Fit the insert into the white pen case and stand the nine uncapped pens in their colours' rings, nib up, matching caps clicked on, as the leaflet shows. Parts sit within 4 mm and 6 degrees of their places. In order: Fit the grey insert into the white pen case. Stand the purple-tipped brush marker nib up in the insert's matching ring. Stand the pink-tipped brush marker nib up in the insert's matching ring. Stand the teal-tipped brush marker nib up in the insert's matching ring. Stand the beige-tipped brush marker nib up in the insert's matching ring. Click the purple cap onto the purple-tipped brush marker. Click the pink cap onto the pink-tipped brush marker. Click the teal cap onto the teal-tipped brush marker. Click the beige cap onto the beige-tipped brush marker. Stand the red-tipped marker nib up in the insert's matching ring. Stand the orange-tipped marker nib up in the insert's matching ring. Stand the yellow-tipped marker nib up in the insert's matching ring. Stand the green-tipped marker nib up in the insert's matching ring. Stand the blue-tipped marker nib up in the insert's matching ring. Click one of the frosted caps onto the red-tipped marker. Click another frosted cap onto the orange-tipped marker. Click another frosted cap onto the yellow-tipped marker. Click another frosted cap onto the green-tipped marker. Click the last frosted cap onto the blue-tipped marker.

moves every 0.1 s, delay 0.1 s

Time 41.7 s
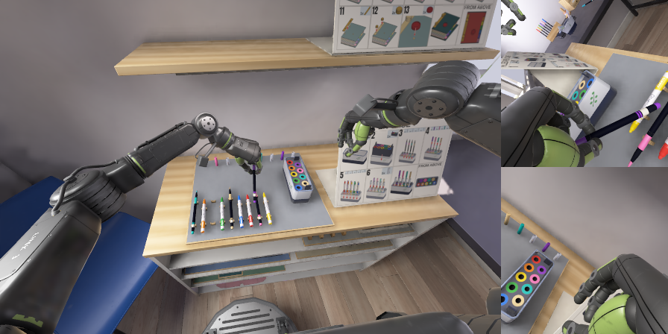C545 R567574347500600501486499599013t520524625i521561626m505543614r491534564l480535559e628546276 L504609359522595520404517524000t524458623i522439625m505463569r491466564l480464559e423570301

L530483510517507495500
L530483510516507495500
L529483510516507495500e520498504
L529484510517506495500e520498504
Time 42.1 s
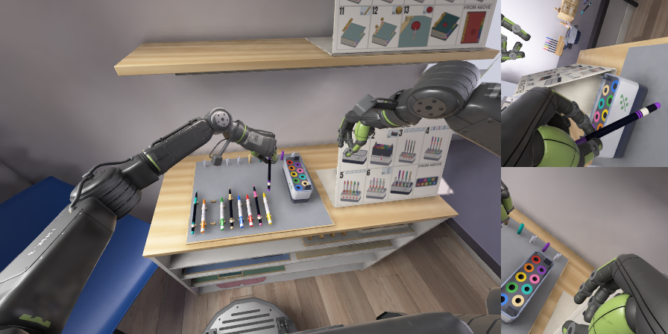C545 R567574347500600501486499599013t520524625i521561626m505543614r491534564l480535559e628546276 L517602365531586540409516538000t524458623i522439625m505463569r491466564l480464559e431570303

L529484510517506494500e520499503
L529484510517507494500
L529484510517507495500
L529485510517507495500e525493503
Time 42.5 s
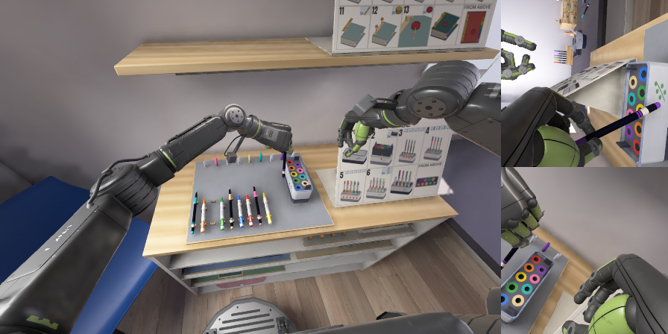C545 R567574347500600501486499599013t520524625i521561626m505543614r491534564l480535559e628546276 L530594371542571556414511550000t524458623i522439625m505463569r491466564l480464559e439569304

L529485511517507495500e525487503
L527487511517506495500e526489502
L521498508513505496500e523496499
L513510504508503498500e517503497
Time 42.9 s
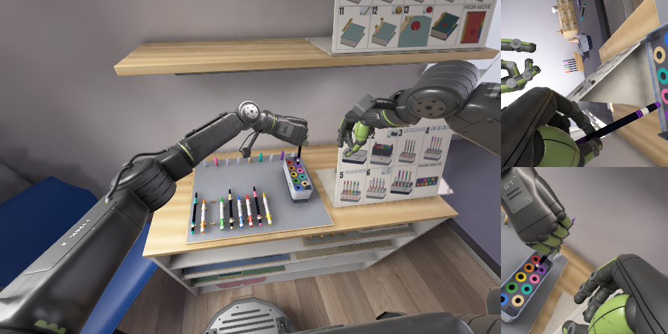C545 R567574347500600501486499599013t520524625i521561626m505543614r491534564l480535559e628546276 L543588376552553567420503560000t524458623i522439625m505463569r491466564l480464559e450566306

L505509501504501499500e510505498
Le504502499
L498499499
hold
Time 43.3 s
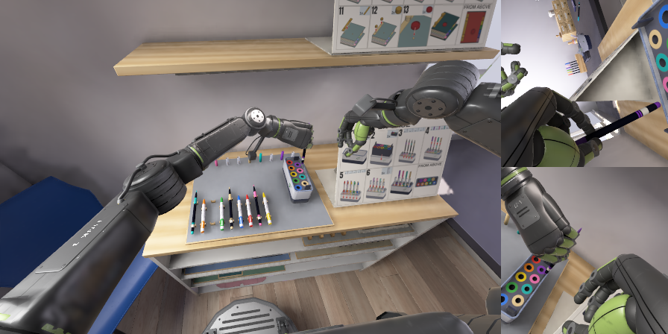C545 R567574347500600501486499599013t520524625i521561626m505543614r491534564l480535559e627546276 L547591378555547569422500562000t524458623i522438625m505463569r491466564l480464559e454567305

L499498498501500500500
L499493498503500502500e497492501
L497490497505500504500e494485504
L496497497505500504500e494488503
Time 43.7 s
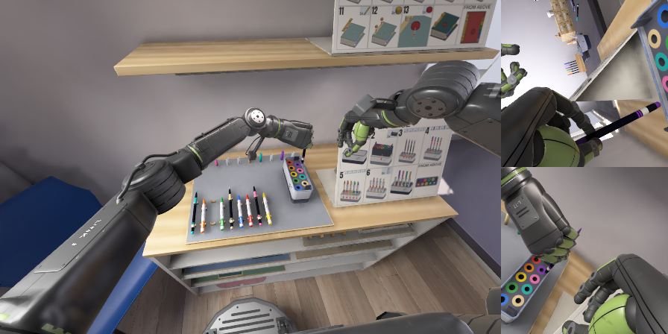C545 R567574347500600501486499599013t520524625i521561626m505543614r491534564l480535559e627546276 L547590378555546570422498562000t524458623i522438625m505463569r491466564l480464559e453566305

L496508497504500504500e497495501
L497509499503500502500e499498500
Le502500500
hold
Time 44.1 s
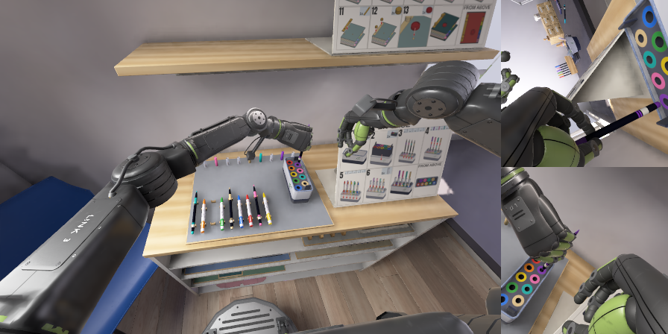C545 R567574347500600501486499599013t520524625i521561626m505543614r491534564l480535559e628546277 L546592378552545573422490562000t524458623i522438625m505463569r491466564l480464559e451562306

hold
hold
L499501497
L499503497
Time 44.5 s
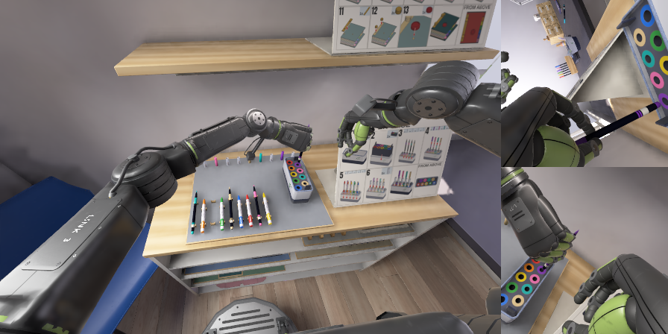C545 R567574347500600501486499599013t520524625i521561626m505543614r491534564l480535559e628546276 L546592378552544573422490562000t524458623i522438625m505463569r491466564l480464559e451562306

L499505498
L499504498
L499504498
L499503499
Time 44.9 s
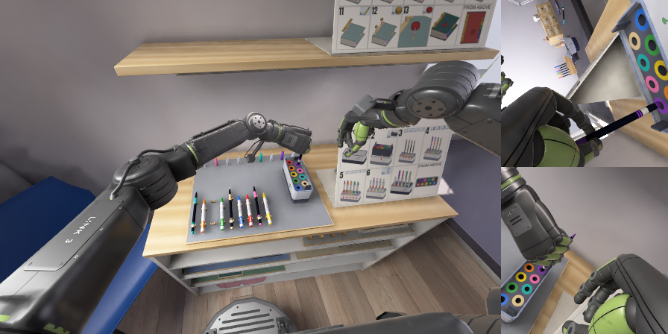C545 R567574347500600501486499599013t520524625i521561626m505543614r491534564l480535559e628546276 L546595377552544573422490562000t524458623i522439625m505463569r491466564l480464559e450564306

L499504499
L499498498
hold
hold
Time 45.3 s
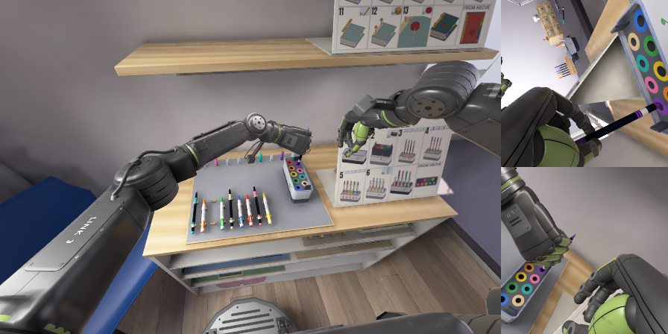C545 R567574347500600501486499599013t520524625i521561626m505543614r491534564l480535559e628546277 L546595378552544573422490562000t523458623i522438625m505463569r491466564l480464559e451564306

L499499499
hold
hold
L499494498
L499491499
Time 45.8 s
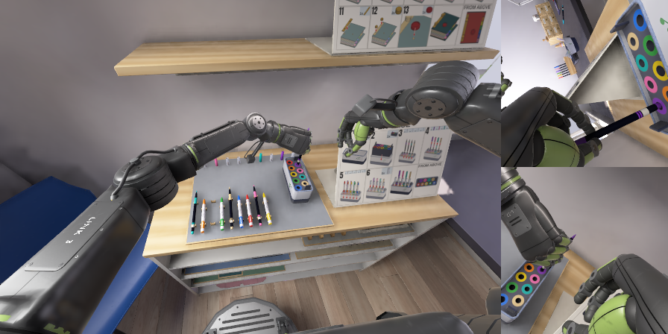C545 R567574347500600501486499599013t520524625i521561626m505543614r491534564l480535559e628546276 L546595377552544573422490562000t523458623i522438625m505463569r491466564l480464559e450564306

L499492499
hold
hold
hold
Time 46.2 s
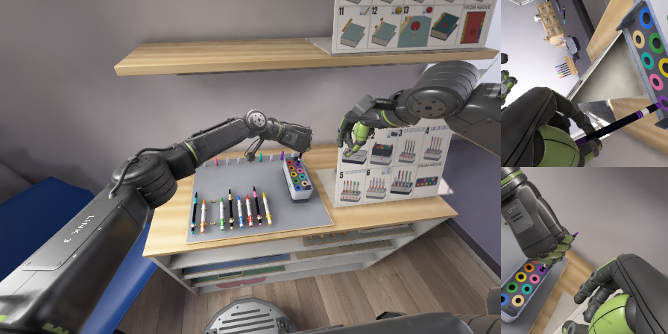C545 R567574347500600501486499599013t520524625i521561626m505543614r491534564l480535559e628546276 L546593377552544573422490562000t523458623i522438625m505463569r491466564l480464559e450563306

L499500499
L499502499
L499504498
L499504498
L499504499
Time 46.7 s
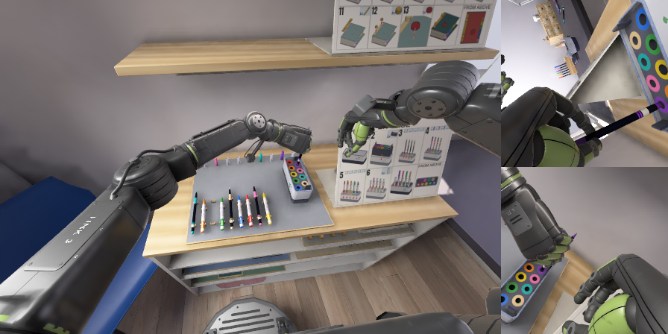C545 R567574347500600501486499599013t520524625i521561626m505543614r491534564l480535559e628546276 L546594377552544573422490562000t523458623i522438625m505463569r491466564l480464559e450564306

L499503499
L499502498
hold
hold
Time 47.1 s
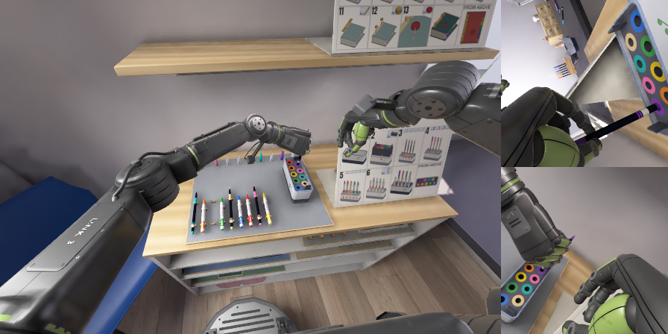C545 R567574347500600501486499599013t520524625i521561626m505543614r491534564l480535559e628546276 L546596378552544573422490562000t523458623i522438625m505463569r491466564l480464559e451565306

L499499499
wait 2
L498509499500500499500
L497519499
L498525499500500499500
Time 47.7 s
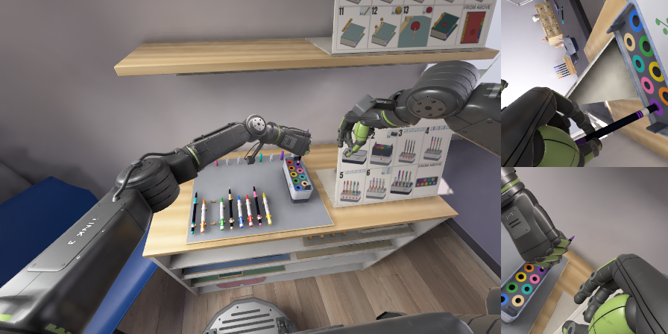C545 R567574347500600501486499599013t520524625i521561626m505543614r491534564l480535559e628546276 L546597378553544573422490562000t523458623i522438625m505463569r491466564l480464559e451567305

L499525499
L499525498
L499520498
L499511499
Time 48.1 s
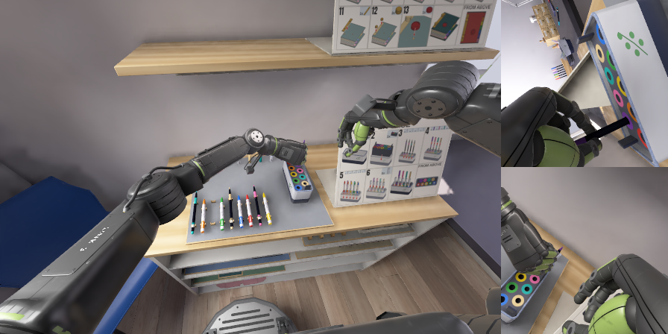C545 R567574347500600501486499599013t520524625i521561626m505543614r491534564l480535559e628546276 L546609378553544573422491562000t523458623i522438625m505463569r491466564l480464559e454574303

hold
hold
Lt501509502i500497500
Lt502514503
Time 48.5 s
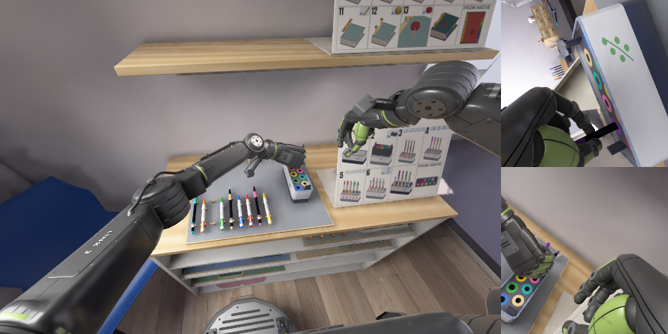C545 R567574347500600501486499599013t520524625i521561626m505543614r491534564l480535559e628546277 L546612378553544573422491562000t523458623i522438625m505463569r491466564l480464559e455576302

Lt503516503
Lt500506501i500496500
Lt498496500i499498500
L499498498t497492499
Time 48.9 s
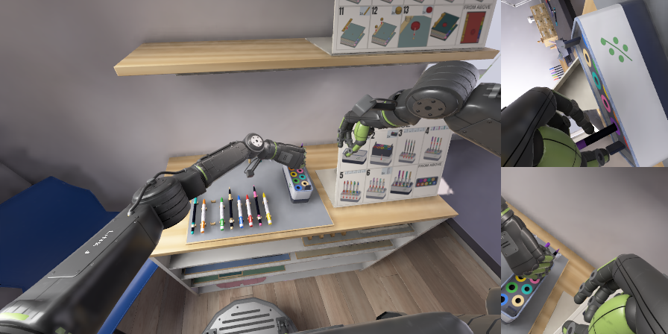C545 R567574347500600501486499599013t520524625i521561626m505543614r491534564l480535559e627546276 L546612378553544573422491562009t525473626i522435625m505463569r491466564l480464559e455576302

Lt497493499
Lt498495499
hold
hold
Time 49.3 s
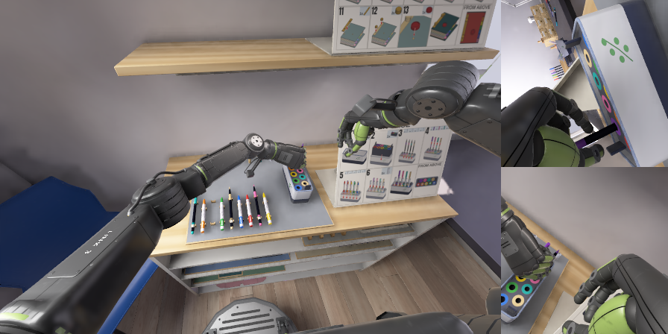C545 R567574347500600501486499599013t520524625i521561626m505543614r491534564l480535559e627546276 L546612378553544573422491562001t522464625i521434625m505463569r491466564l480464559e455576302

hold
hold
L493493491e484495503
L486489483498499500500
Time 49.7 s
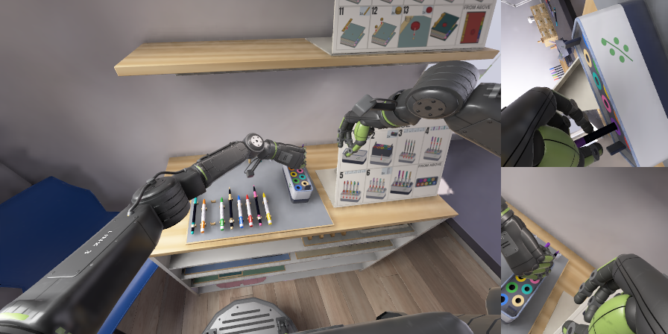C545 R567574347500600501486499599013t520524625i521561626m505543614r491534564l480535559e627546276 L546612378553544573422491562000t521463625i521434625m505463569r491466564l480464559e455576302

L480492482492496501500
L479498484486493503500
L478503487479489505500
L476508488473486506500e488473506
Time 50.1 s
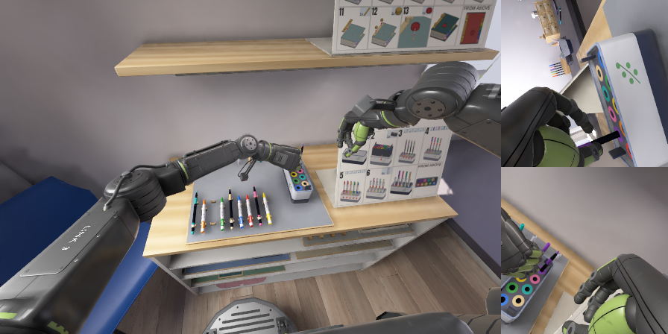C545 R567574347500600501486499599013t520524625i521561626m505543614r491534564l480535559e628546277 L539610371548552570419496558000t521463625i521434625m505463569r491466564l480464559e441571304

L472510489469483507500e492471506
L469511489467482508500e495475504
L468511489466481508500e499482503
L468512490465481508500e502489501
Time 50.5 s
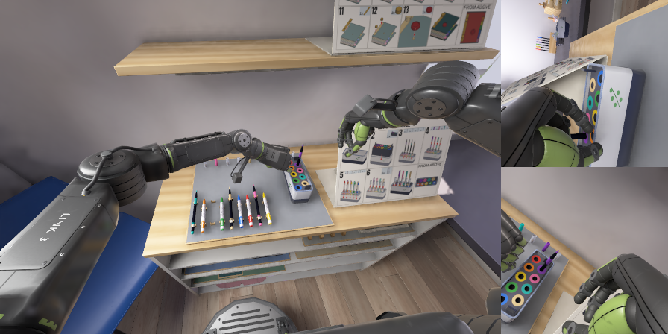C545 R567574347500600501486499599013t520524625i521561626m505543614r491534564l480535559e628546276 L527616366527583549407508536000t521463625i521434625m505463569r491466564l480464559e436559306

L469513490466481508500e506495502
L470513490468482507500e507499502
L474511492472485506500
L478509493477488505500
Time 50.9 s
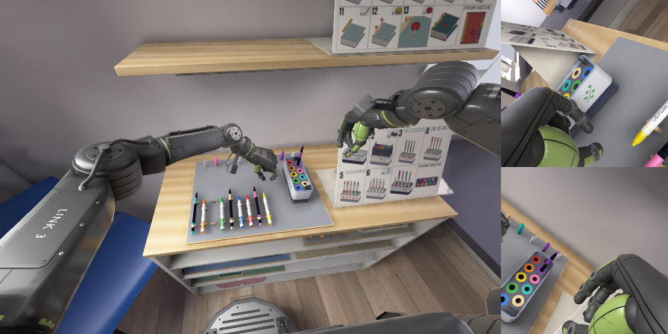C545 R567574347500600501486499599013t520524625i521561626m505543614r491534564l480535559e628546276 L513623360509599508400509505000t521463625i521434625m505463569r491466564l480464559e437557306

L482508494481490505500e508513499
L485507495485492504500
L491504496491495502500
hold
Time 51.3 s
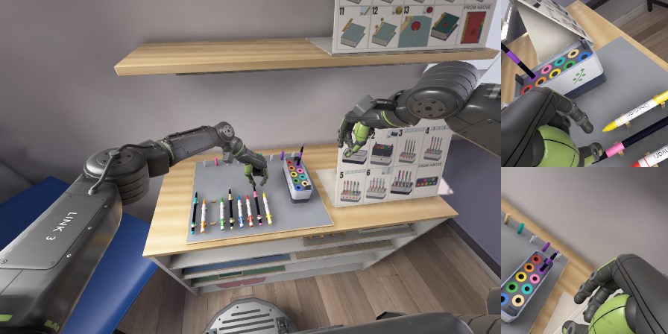C545 R567574347500600501486499599013t520524625i521561626m505543614r491534564l480535559e628546276 L505626357504598479401501487000t521463625i521434625m505463569r491466564l480464559e439560306

hold
hold
Lt500505500i500503500
hold
Li500503500
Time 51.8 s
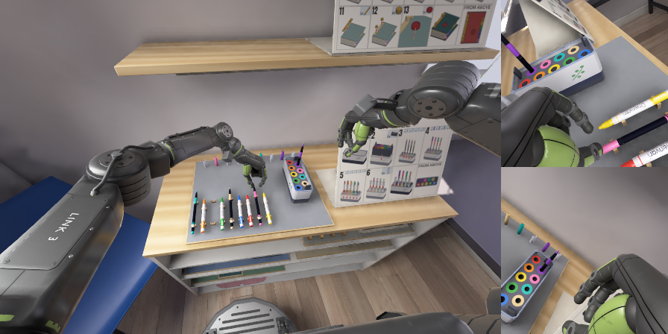C545 R567574347500600501486499599013t520524625i521561626m505543614r491534564l480535559e628546276 L504627356503597476401500486000t521464625i521434625m505463569r491466564l480464559e439561306

Li500501500
hold
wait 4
L499506493493500499500
L500514487486500498500
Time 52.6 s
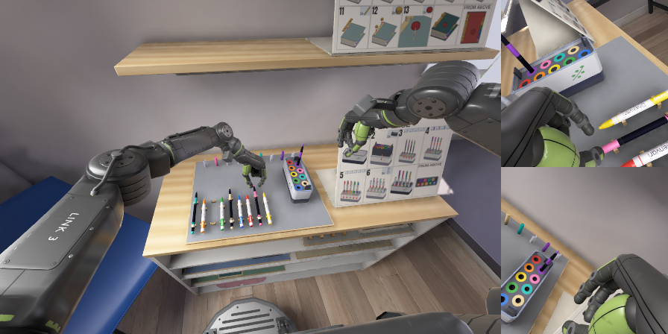C545 R567574347500600501486499599013t520524625i521561626m505543614r491534564l480535559e628546276 L504626356503597476401500486003t521468625i521437625m505463569r491466564l480464559e439561306

L501518484484500498500
L501517484486500498500
L500515486491500499500
L499512489496500500500e510515496
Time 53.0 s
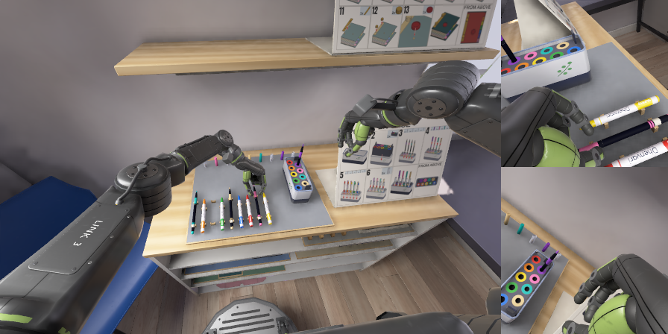C545 R567574347500600501486499599013t520524625i521561626m505543614r491534564l480535559e628546276 L505633350507590457401500485003t521468625i521437625m505463569r491466564l480464559e449569305

L499506494e505509497
Le504503500
hold
hold
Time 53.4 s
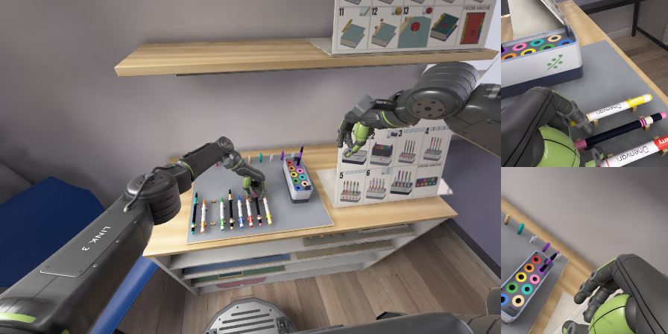C545 R567574347500600501486499599013t520524625i521561626m505543614r491534564l480535559e628546276 L505637348507588453401500486003t521468625i521437625m505463569r491466564l480464559e451573304

L499499498t500494500i500503500
Lt501489498i500506498
Lt501489497i500506498
Lt501487496i500506498
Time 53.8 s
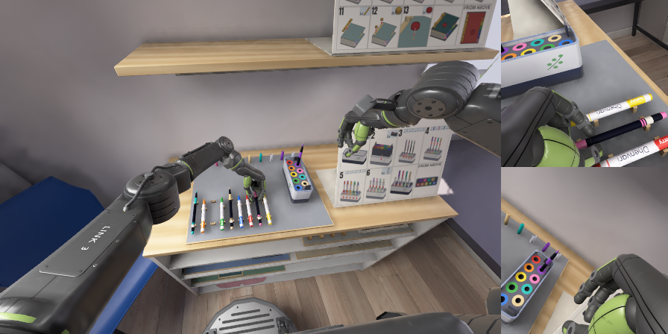C545 R567574347500600501486499599013t520524625i521561626m505543614r491534564l480535559e628546276 L505637348507588454401500485000t521463624i521440624m505463569r491466564l480464559e451573304

Lt501486495i500506498
Lt502486495
hold
hold
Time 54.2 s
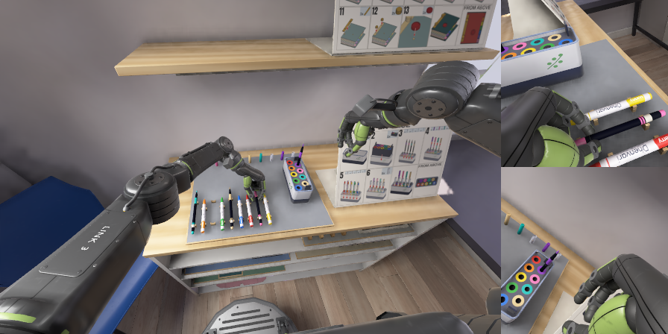C545 R567574347500600501486499599013t520524625i521561626m505543614r491534564l480535559e628546276 L505637348506588454401500485000t522460624i522440624m505463569r491466564l480464559e451573304

Li500507498
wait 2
L499486498501501499500
L499474498502501499500
L501471501508503498500
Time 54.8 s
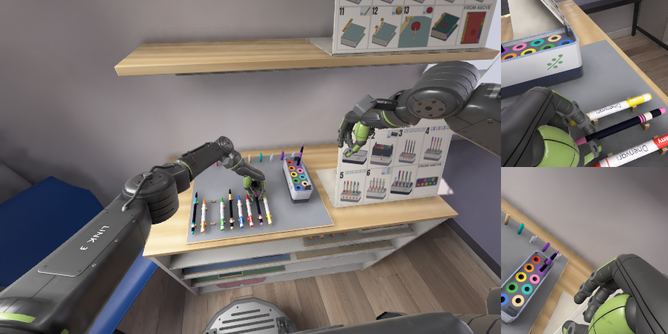C545 R567574347500600501486499599013t520524625i521561626m505543614r491534564l480535559e628546276 L505635348507588454401500486000t523459623i523439625m505463569r491466564l480464559e449572304

L506475503514505496500
L509478504516507495500
L509481503517507495500
L510482503517507495500
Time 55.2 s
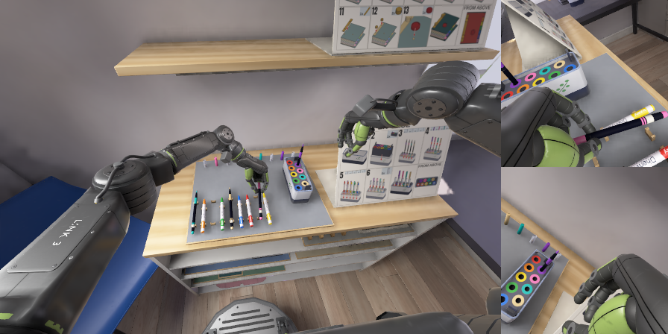C545 R567574347500600501486499599013t520524625i521561626m505543614r491534564l480535559e628546276 L507625350508595469400506493000t523458623i523438625m505463569r491466564l480464559e439566305

L510481504517507494500
L510481505517507494500e493491501
L510482504517507495500e494491501
L510482504517507495500e494493500
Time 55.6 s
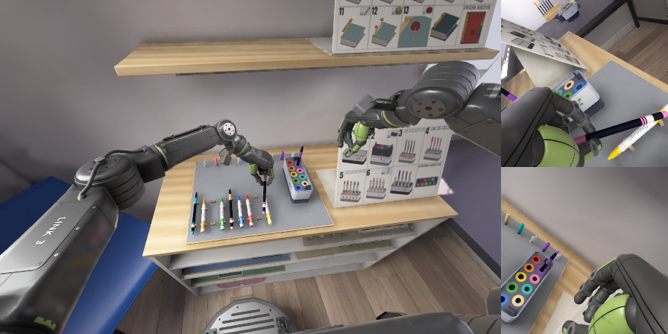C545 R567574347500600501486499599013t520524625i521561626m505543614r491534564l480535559e628546276 L512618353513599493401514507000t523458623i523438625m505463569r491466564l480464559e434563305

L511482504517507495500e494495499
L511482504517507495500e495496499
L511483504517507494500
L512483505517507494500
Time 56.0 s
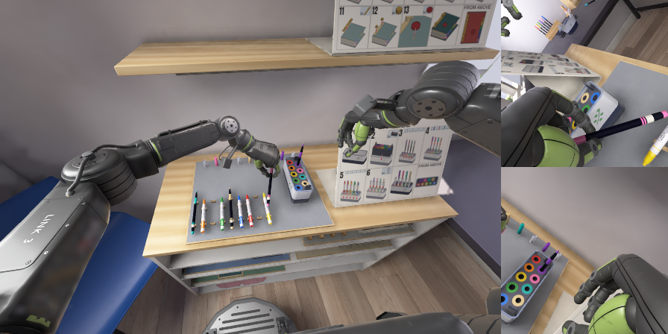C545 R567574347500600501486499599013t520524625i521561626m505543614r491534564l480535559e628546276 L517610356520597516404516521000t523458623i523438625m505463569r491466564l480464559e431560305

L512484504516507495500
L513483504517506495500
L514483505517506495500
L514483505517507495500
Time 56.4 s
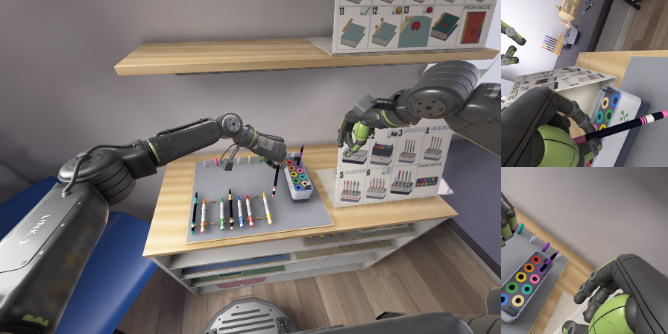C545 R567574347500600501486499599013t520524625i521561626m505543614r491534564l480535559e628546276 L523603360529588537408516535000t523458623i523438625m505463569r491466564l480464559e430560305

L515484505517507495500e506502501
L515484506517507495500e507502501
L516484506517507495500
L517484506517507495500
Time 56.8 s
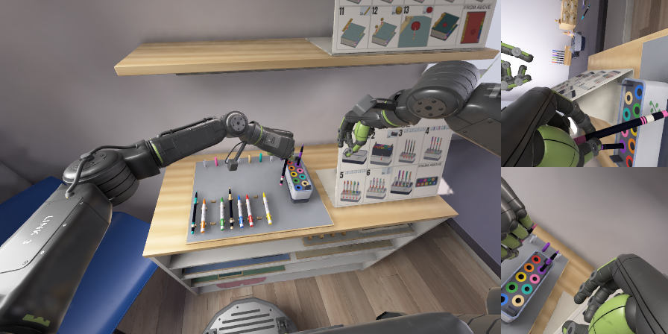C545 R567574347500600501486499599013t520524625i521561626m505543614r491534564l480535559e628546276 L530596363540574554413512548000t523458623i523438625m505463569r491466564l480464559e432561305

L519484506517507495500
L523485507517507495500
L526488507516506495500
L522500505511504496500e521506500
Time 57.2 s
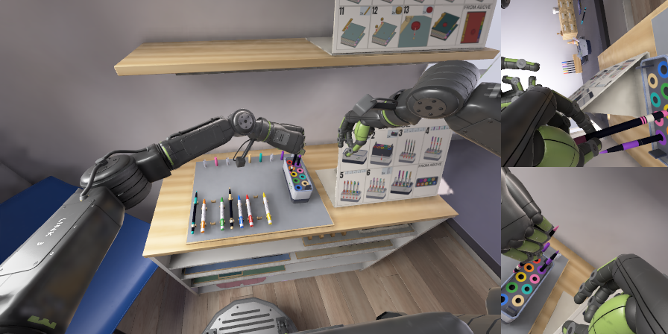C545 R567574347500600501486499599013t520524625i521561626m505543614r491534564l480535559e628546276 L539589367551556566419504559000t523458623i523438625m505463569r491466564l480464559e438564305

L514512502506502498500e515504500
L506510501503501499500
hold
hold
